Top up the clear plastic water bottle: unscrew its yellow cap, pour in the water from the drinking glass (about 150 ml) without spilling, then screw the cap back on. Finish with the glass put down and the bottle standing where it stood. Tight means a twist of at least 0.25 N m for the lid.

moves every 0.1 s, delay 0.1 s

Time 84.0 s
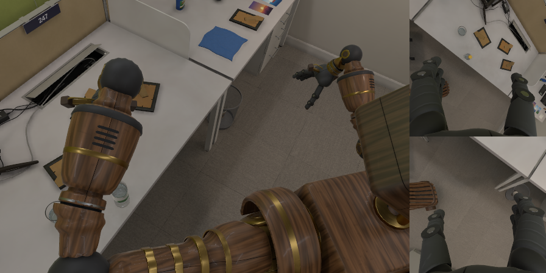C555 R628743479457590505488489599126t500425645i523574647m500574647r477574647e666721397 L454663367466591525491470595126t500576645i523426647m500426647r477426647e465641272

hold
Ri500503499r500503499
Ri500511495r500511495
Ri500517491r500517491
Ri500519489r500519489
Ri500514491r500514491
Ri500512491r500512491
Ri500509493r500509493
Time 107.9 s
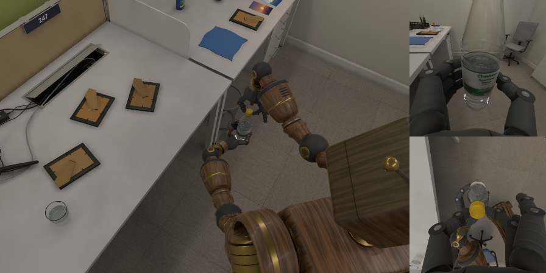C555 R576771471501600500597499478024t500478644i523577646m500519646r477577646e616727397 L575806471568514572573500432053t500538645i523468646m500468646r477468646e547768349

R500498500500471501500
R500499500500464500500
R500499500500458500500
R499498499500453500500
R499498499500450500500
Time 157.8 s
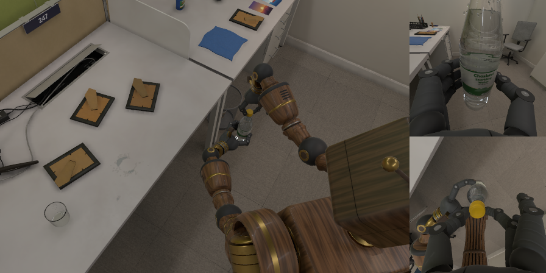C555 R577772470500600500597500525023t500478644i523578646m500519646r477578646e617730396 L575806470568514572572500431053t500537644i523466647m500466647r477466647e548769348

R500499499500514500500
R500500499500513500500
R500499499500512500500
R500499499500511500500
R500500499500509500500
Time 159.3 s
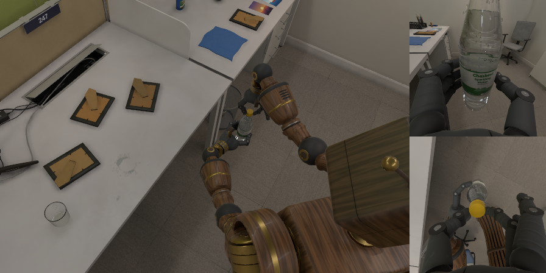C555 R577772470501600500600499497023t500478644i523578646m500519646r477578646e617730396 L576806470569514571572500431053t500536644i523466647m500466647r477466647e547768349

Rt500498500m500501500 L500498499500498500500
Rt500497500m500502500
Rt500497500m500503500
Rt500492500i500507496m500509500r500507496
Rt500488500i500514492m500511500r500514492
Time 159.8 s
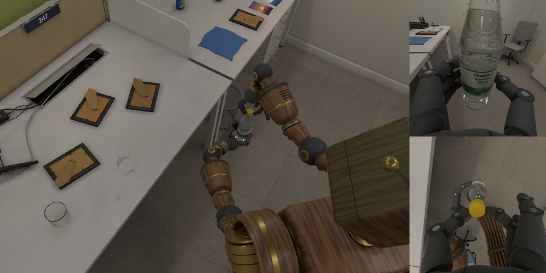C555 R577772470501600500600499496031t500474644i523578646m500523646r477578646e617730396 L576806470568514572573500432053t500536644i523466647m500466647r477466647e548769348

Rt500491500i500517490r500517490
Rt500495500i500517489r500517489
Ri500511492r500511492
Ri500506494r500506495 L500499499500501500500
Ri500504496r500504496
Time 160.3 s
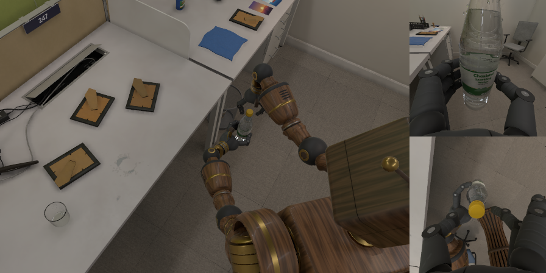C555 R577772470501600500600499496050t500465644i523599633m500533646r477599633e617730396 L576806470568514572573500432053t500536644i523466647m500466647r477466647e548769348

R500496500i500504497 L500498500
R500490499r500504496
R500482499r500504496
R500475499r500504496
R500474499 Lt500472493i500518496m500518496r500518496
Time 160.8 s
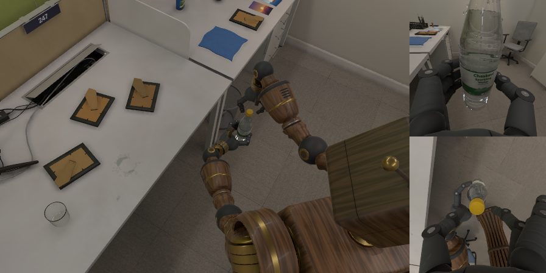C555 R577767470501600500600499496050t500465644i523602630m500533646r477599633e616727397 L576806470568514572573500431053t500536644i523466647m500466647r477466647e548769348

R500480499
R500487499 L496498497500499500500
Rr500504496 L490499492500497500500
L481499485500493500500
R501498498 L471498477500490500500
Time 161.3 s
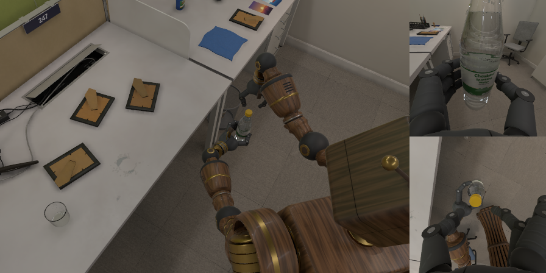C555 R576760470501600500600499496050t500465644i523603629m500533646r477598633e616725397 L572807468565514574575500434053t500537644i523466647m500466647r477466647e548772342

R501498498 L463497472501487500500
Rr500504496 L459498470501486500500
R501500501 L458499470501486500500
L457498470500485500500
L456498469500484499500
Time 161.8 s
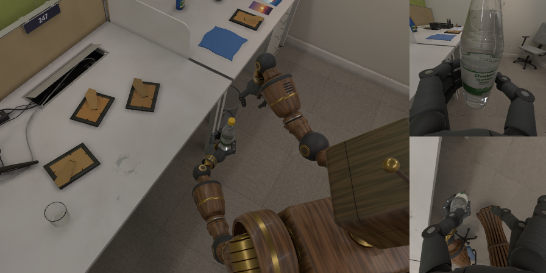C555 R577759470501600500600499496050t500465644i523603629m500533646r477598633e616725398 L550806454545514588589500454053t500537644i523466647m500466647r477467647e544782318

Rr500504496 L456498468501485499500
L456498467501485500500
L455498468501484500500
L456499469500484500500
L456499469500484500500
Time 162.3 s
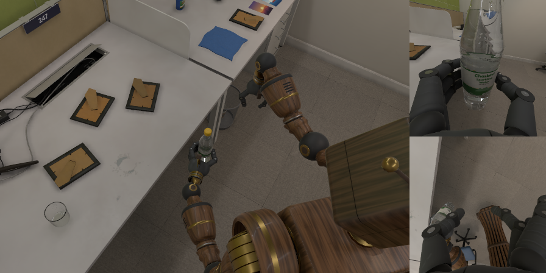C555 R577759470501600500600499496050t500465644i523603629m500533646r477597634e616725398 L525806438518514597598500481053t500537645i523467647m500467647r477467647e536783298

Rr500504497 L461499473500486500500
L468500480500489500500
L473501486500491500500
Rr500504496 L475502487500492500500
L477502487500492500500
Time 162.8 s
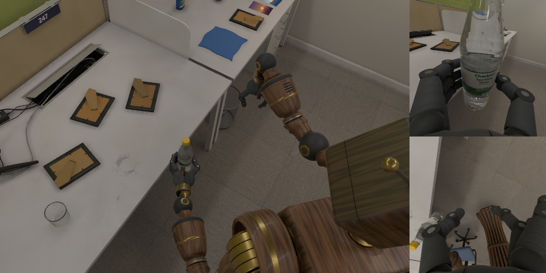C555 R576759470501600500600499496050t500465644i523603629m500533646r477600632e616725398 L505806427498515599600499503053t500537645i523467647m500467647r477467647e528781287

Rr500504497 L477501485500492500500
L477500484500492500500
R501498498 L477499484500492500500
Rr500501499 L472500482500490500500
R499500500 L463499476500487500500
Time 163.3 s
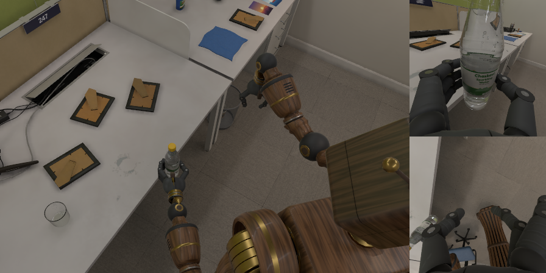C555 R577759470501600500600499496050t500465644i523603629m500533646r477603629e616725397 L492807419483515597598499517053t500537645i523467647m500467647r477467647e523779281

R499500500 L458498470500485501500
L457497467500485501500
L459495467501485501500
L461493467501485501500
L461494468501485501500
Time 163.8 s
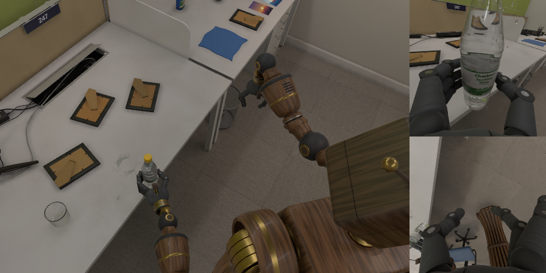C555 R576759470501600500600499496050t500465644i523603629m500533646r477602629e616725397 L468806404458514589590499543053t500537645i523467647m500467647r477467647e512772271

L459496469500485501500
L460501472500485501500
L465508476500487500500
L475514483500491500500
L489519492
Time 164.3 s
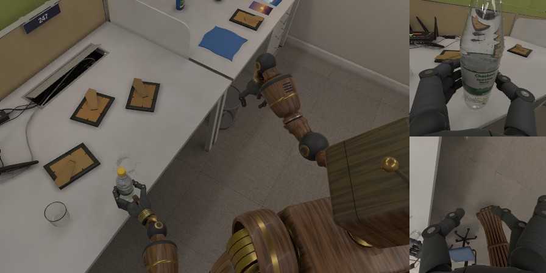C555 R576759470501600500600499496050t500465644i523603629m500533646r477602629e616725397 L447808389437514576577500564053t500537645i523467647m500467647r477467647e506768268

L499518498500498500500
L501512500
L501505500
L501502499
hold
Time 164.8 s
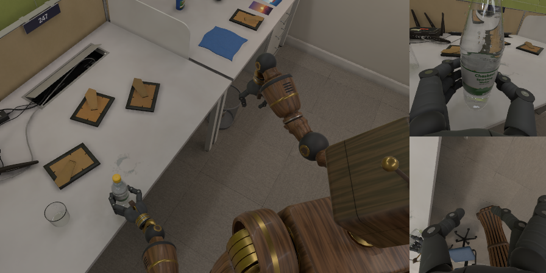C555 R577759470501600500600499496050t500465644i523603629m500533646r477602629e616725397 L445815388435514575575500566053t500537645i523467647m500467647r477467647e509771271

R500499500
hold
Lt500484497i500508498m500508498r500508498
L500501499t500501500i500501500m500501500r500501500
R500499499 L500501498500500500500t500501500i500498500m500498500r500498500
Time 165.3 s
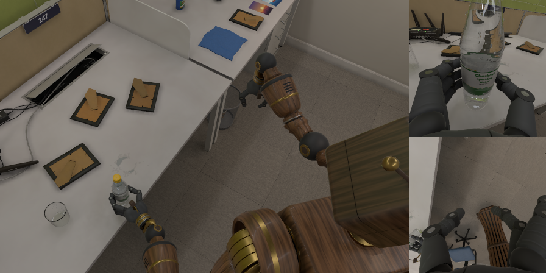C555 R576759470501600500600499496050t500465644i523603629m500533646r477602629e616725397 L445815388435514574575500566054t500538645i523466647m500466647r477466647e509771271

Lt500502500i500497500m500497500r500497500
R501500501 Lt500502500i500496500m500496500r500496500
Lt500506500i500491500m500491500r500491500
Lt500516500i500484500m500484500r500484500
L500499500t500519500i500480500m500480500r500480500
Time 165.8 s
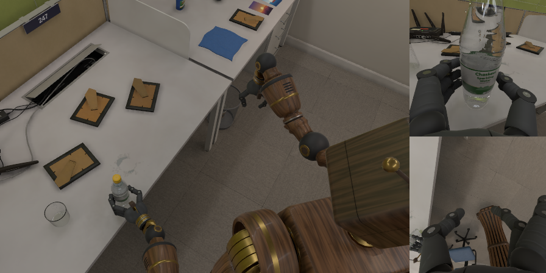C555 R577759470501600500600499496050t500465644i523603629m500533646r477602629e616725398 L445815388435514574575500566066t500544645i523460647m500460647r477460647e509771271

Lt500514500
hold
hold
hold
hold
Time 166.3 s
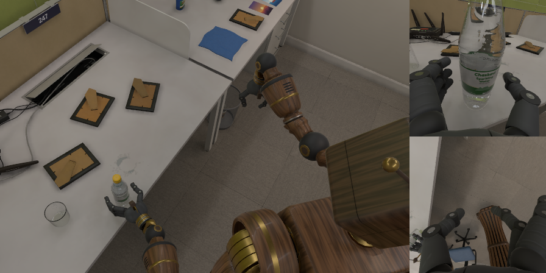C555 R577759470501600500600499496050t500465644i523603629m500533646r477602629e616725398 L445815388435514575575500566099t500559645i523442647m500442647r477442647e509771271

hold
hold
hold
L502499496
L506498492
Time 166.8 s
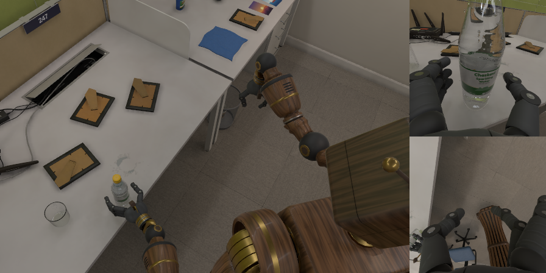C555 R577759470501600500600499496050t500465644i523603629m500533646r477602629e616725398 L445815388435514575575500566100t500560645i523442647m500442647r477442647e509771271

L513497486
L519495480
L523488475
L523478475
R500499499 L521471478
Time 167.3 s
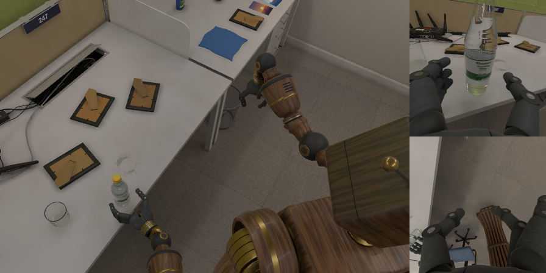C555 R577760470501600500600499496050t500465644i523603629m500533646r477602629e616725397 L454811378435514574575500566100t500560645i523442647m500442647r477442647e510765257

L516469483
R499500501 L511474488
R499500501 L506481492
L504489496
L502495498
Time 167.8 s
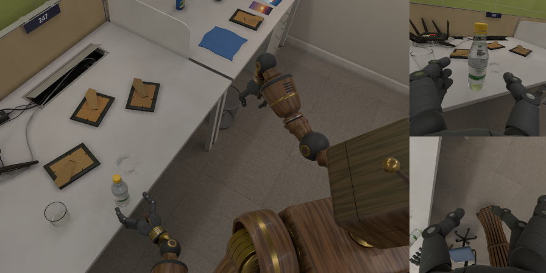C555 R576759470501600500600499496050t500465644i523603629m500533646r477602629e616724398 L460798370435514574575500566100t500560645i523442647m500442647r477442647e503755249

hold
hold
L500500501
hold
hold
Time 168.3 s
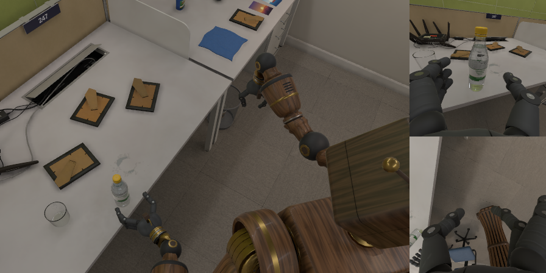C555 R576759470501600500600499496050t500465644i523603629m500533646r477602629e616725398 L461798370435514574575500566100t500560645i523442647m500442647r477442647e503755249

hold
hold
hold
hold
hold
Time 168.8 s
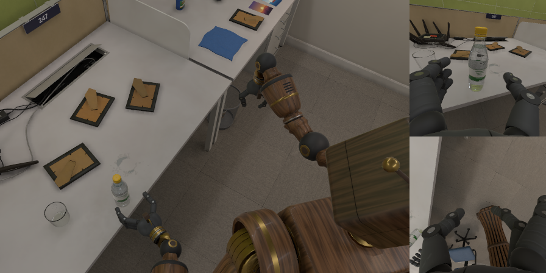C555 R577759470501600500600499496050t500465644i523603629m500533646r477602629e616725398 L461798370435514574575500566100t500560645i523442647m500442647r477442647e503755248

hold
hold
hold
hold
hold
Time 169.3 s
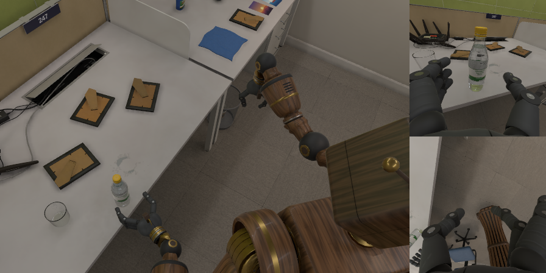C555 R577759470501600500600499496050t500465644i523603629m500533646r477602629e616725398 L461798370435514574575500566100t500560645i523442647m500442647r477442647e503755248

hold
hold
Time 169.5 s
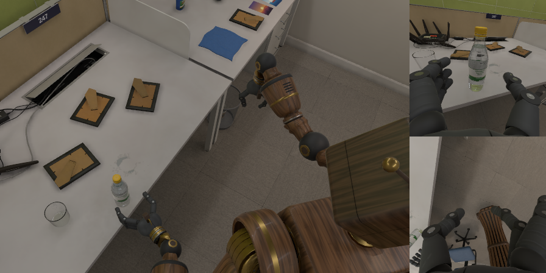C555 R577759470501600500600499496050t500465644i523603629m500533646r477602629e616725398 L461798370435514574575500566100t500560645i523442647m500442647r477442647e503755248

hold
hold
hold
hold
hold
hold
hold
hold
hold
hold
L501499499
L501500501
hold
hold
L500499500
hold
L500500499
hold
hold
hold
hold
hold
hold
hold
hold
hold
hold
hold
hold
hold
hold
R500499499 L500499499
hold
R499500500
hold
hold
L501499499
L501499499
hold
hold
hold
hold
hold
hold
hold
hold
hold
hold
hold
hold
hold
hold
hold
hold
hold
hold
hold
hold
hold
hold
hold
hold
hold
hold
hold
hold
hold
R501499500
hold
R501500501
hold
hold
hold
R499500499
hold
hold
hold
hold
hold
hold
hold
hold
hold
hold
hold
hold
hold
hold
hold
hold
R501499499
R499500501
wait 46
done
